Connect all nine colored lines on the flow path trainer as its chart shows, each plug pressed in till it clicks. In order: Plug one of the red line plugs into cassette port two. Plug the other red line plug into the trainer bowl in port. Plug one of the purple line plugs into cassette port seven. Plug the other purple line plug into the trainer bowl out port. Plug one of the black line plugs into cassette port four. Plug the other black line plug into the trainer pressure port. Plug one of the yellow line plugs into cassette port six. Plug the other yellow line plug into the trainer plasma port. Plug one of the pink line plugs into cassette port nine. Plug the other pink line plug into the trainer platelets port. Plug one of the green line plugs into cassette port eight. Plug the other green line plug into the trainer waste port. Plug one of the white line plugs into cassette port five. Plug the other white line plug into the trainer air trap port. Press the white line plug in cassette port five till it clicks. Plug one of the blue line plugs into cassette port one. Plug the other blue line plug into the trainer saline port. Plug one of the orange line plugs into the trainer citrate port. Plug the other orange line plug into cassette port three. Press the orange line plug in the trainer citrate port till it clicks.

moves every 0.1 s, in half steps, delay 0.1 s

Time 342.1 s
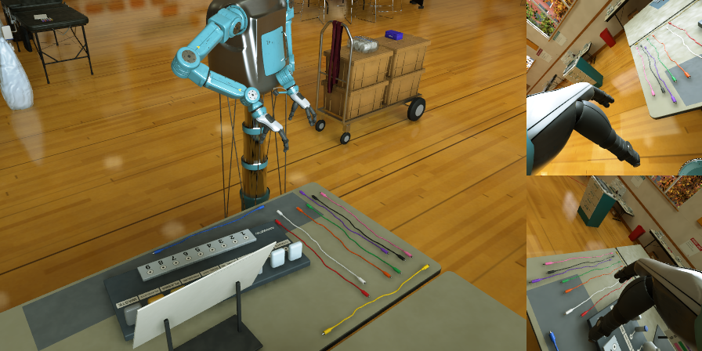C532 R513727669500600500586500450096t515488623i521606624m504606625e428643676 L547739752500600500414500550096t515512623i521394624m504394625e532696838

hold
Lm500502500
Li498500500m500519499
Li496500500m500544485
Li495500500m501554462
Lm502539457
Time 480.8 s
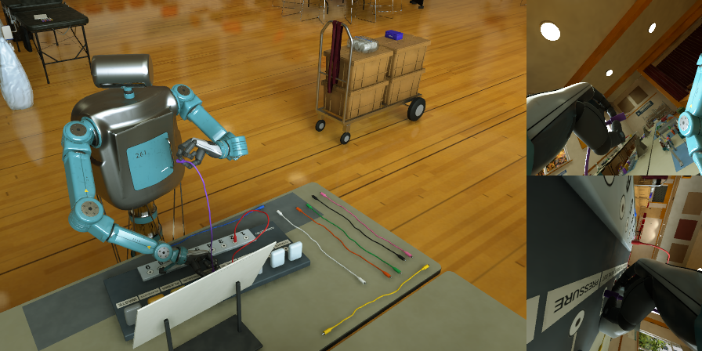C532 R458802558570559460550499586004t517533607i518558610m506545562e356730552 L434691571430544443534590528002t517466607i519444607m506455563e467726664

Rt500496500i499507498m500499506
Rt501500500i500504499m500498507
Rm500499507
R500500502i500499500m500500506
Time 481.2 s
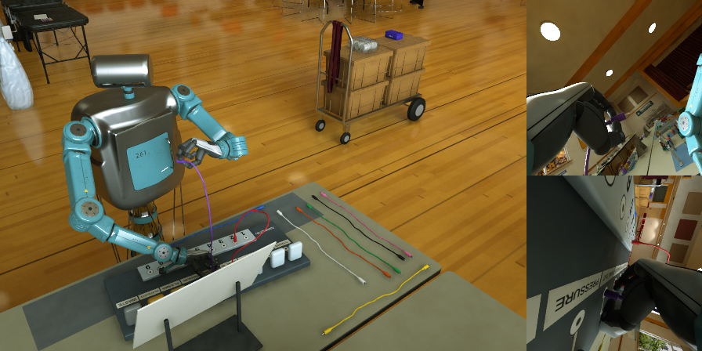C532 R458802558570559460550500586010t517529607i518565608m506543569e356730552 L434691571430544443534590528002t517466607i519444607m506455563e467726664

R496498504
R488496507
R475490514
R461480523
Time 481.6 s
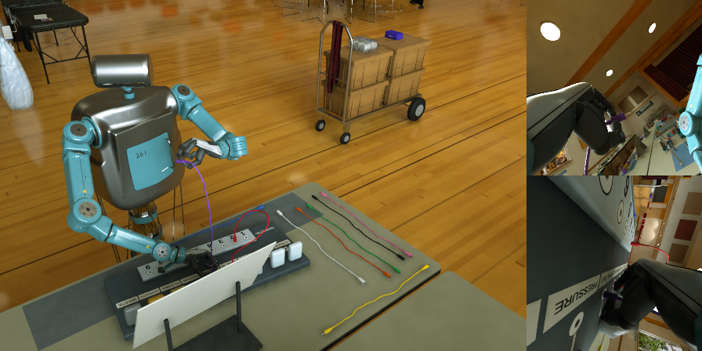C532 R457802559570559460550500586009t517530607i518564608m506543573e355730552 L434691571430544443534590528002t517466607i519444607m506455563e467726664

R450466529m500500501
R444452534
R446434532
R452420529
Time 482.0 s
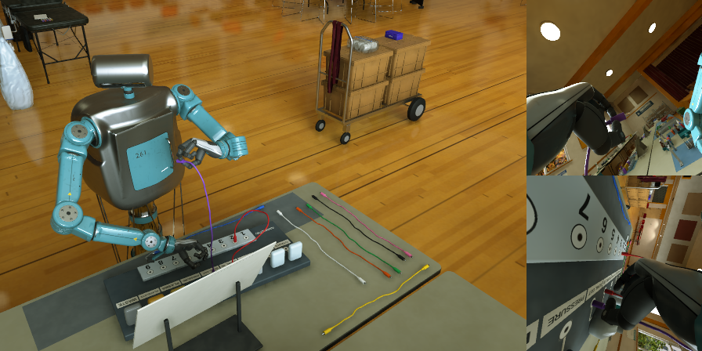C532 R446793565570559460550500586009t517530607i518564608m506543574e341731550 L434691571430544443534590528002t517466607i519444607m506455563e467726664

R460408527
R467404522e453470487
R477420516e467474490
R485444511e481480491
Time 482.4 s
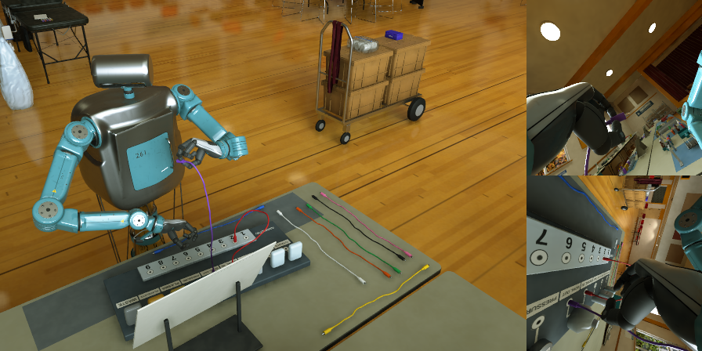C532 R438774570570559459550500586009t517530607i518564608m506543574e328726547 L434691571430544443534590528002t517466607i519444607m506455563e467726664

R492470507e492488495
Re498496498
hold
hold
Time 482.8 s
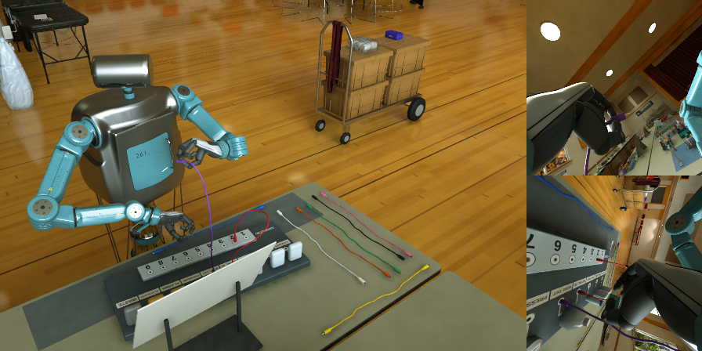C532 R436769572570559460550500586009t517530607i518564608m506543574e326723546 L434692571430544443534590528002t517466607i519444607m506455563e467726664

hold
Lt501493497i501506497
hold
hold
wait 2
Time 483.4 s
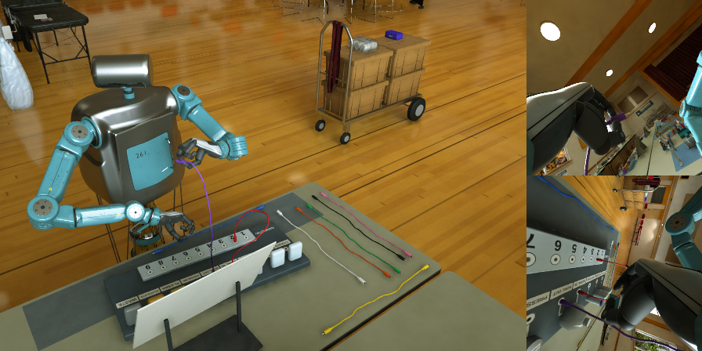C532 R436769572570559460550500586009t517530607i518564608m506543574e326723546 L434691571430544443534590528002t517466607i519444607m506455563e467726664

hold
hold
hold
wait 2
R500488500
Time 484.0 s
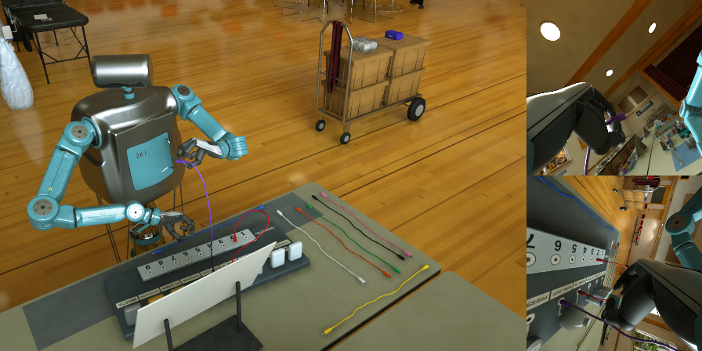C532 R436769572570559460550500586009t517530607i518564608m506543574e326723546 L434692571430544443534590528002t517466607i519444607m506455563e467726664

R500474500
R500450498502502500500
R502432498504506500500
R504420498510512499500
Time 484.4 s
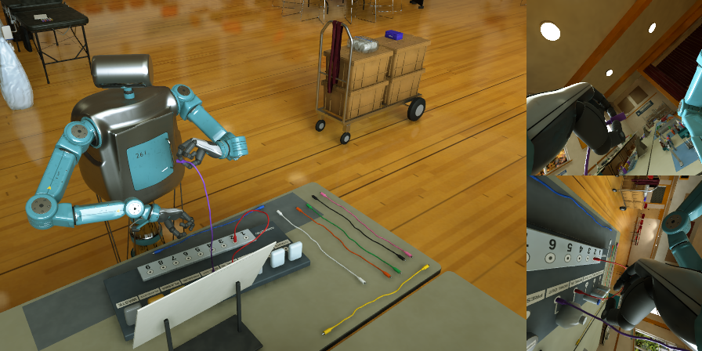C532 R436763572570559460551499586009t517530607i518564608m506543574e325721545 L434692571430544443534590528002t517466607i519444607m506455563e467726664

R504418496518518501500 L500502500
R501428488524522500500 L498512502
R497442480526526500500 L494524506
R486460467528528500500 L489544511500500496500
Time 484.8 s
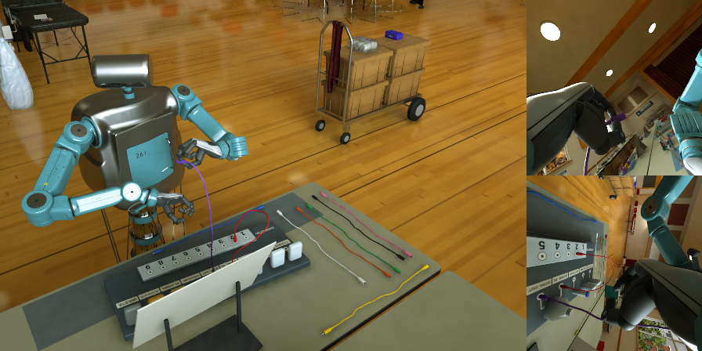C532 R436747570565564459561490579009t517530607i518564608m506543574e325716543 L434692571430544443534590528002t517466607i519444607m506455563e467727664

R475476456530528500500 L483560515497498490500
R466488448528528500500 L479572517497496482500
R460494447528528500500 L477572518494494474500e502526536
R454496447528528500500 L479568517494494466500t502491496i502508496
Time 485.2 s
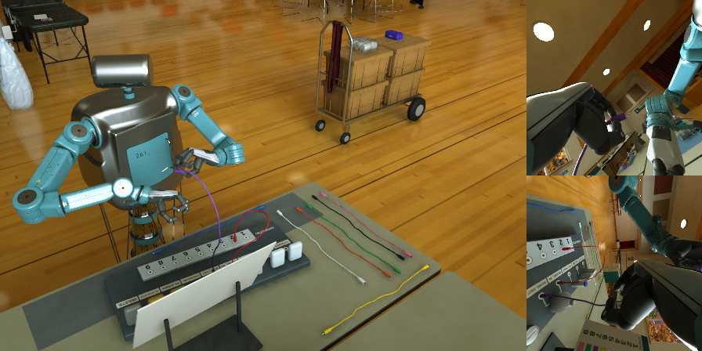C532 R431741562556573461575475561009t517530607i518564608m506543574e319713543 L431704574434548442539588527002t517466607i519444607m506455563e465734669

R452496447528528500500 L479566517493494462500t502489495i502509495
R450498447528528500500 L479564515491494461500t502488494i502510494
R450498447528528500500 L481564515491492461500t502487493i502512493
R452498447528528500500 L481562515491492462500t502486492i502513491
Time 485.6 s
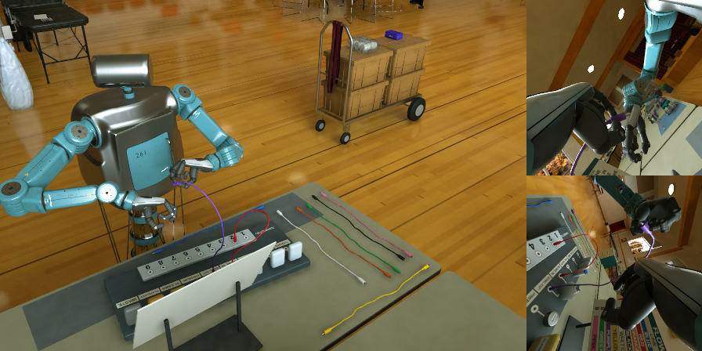C532 R423741552549580466584466541009t517530607i518564608m506543574e307707546 L428717577449558437557578526002t518465607i520444608m506455563e467737676

R454496447528528500500 L479562517493492462500t501490495i502510494
R456496443528528500500 L479564517493492460500t501492496i502508495
R456498443528528500500 L479564515491492461500t501494497i501507496
R456498441528528500500 L479566515491494462500i501506497
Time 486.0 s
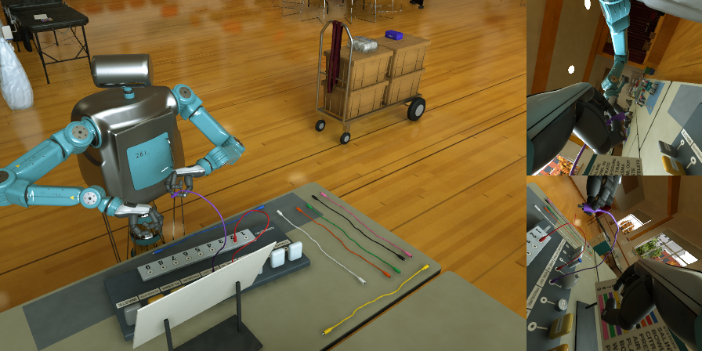C532 R411740540542587475591459512009t517530607i518564608m506543574e298699549 L424733580474566430577558526001t518465606i519444607m506455563e468739683

R456498443528528502500 L479566515493492462500
R460498447524526500500 L477564516493492460500
R467498454520522501500 L477566516491492461500
R476498468516516501500 L479566515491492461500
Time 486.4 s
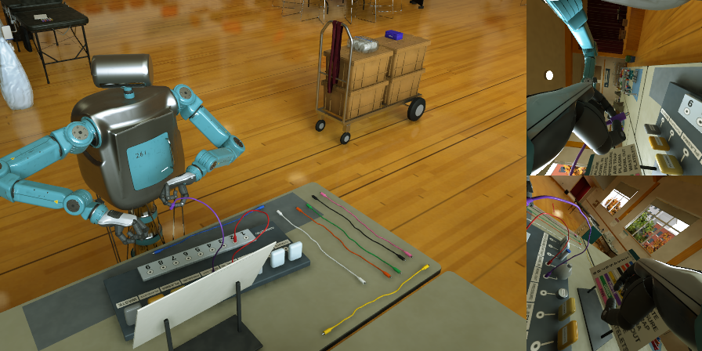C532 R403740529538591484591460488009t517530607i518564608m506543574e292693552 L420745583494567426588539527002t518466606i519444608m506455563e467742688

R485498481510510501500 L481566515493492462500
R493500490 L483566511494494464500
R498500496 L484570507494494468500
R500500498500500500500 L492574495494494474500
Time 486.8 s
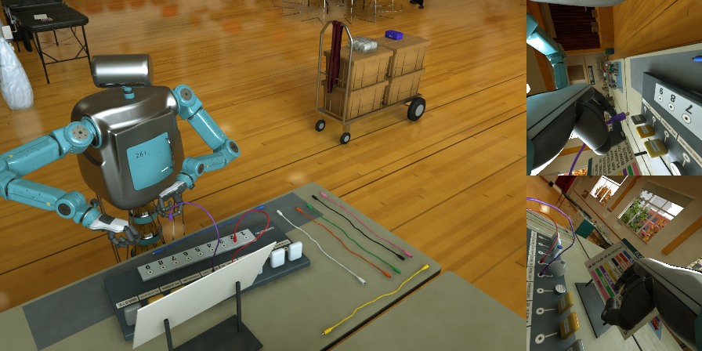C532 R398740523536593490589462475009t517530607i518564608m506543574e291691552 L416760586518560422594512531002t518466606i519444608m506455563e461749692

R500500500 L499576482497496482500
L508576469
L514574463t501492496i502508495
L515568459t501490495i502509494
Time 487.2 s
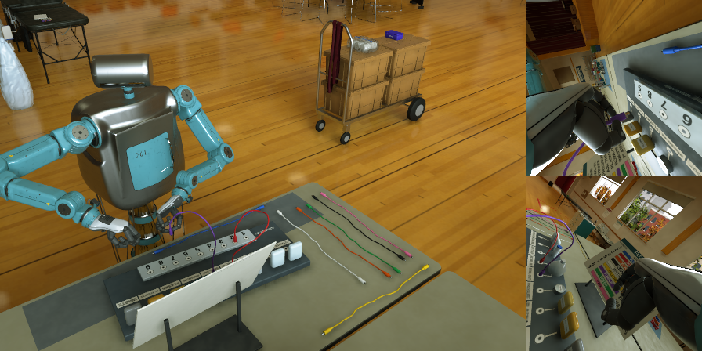C532 R398740523536593490589462475009t517530607i518564608m506543574e291691552 L416776583528555421594500534002t518466606i519444608m506455563e455754692

L515558461t501489495i502511494
L514546463t501487494i502512493
L512536469t502486493i503513492
L510524475
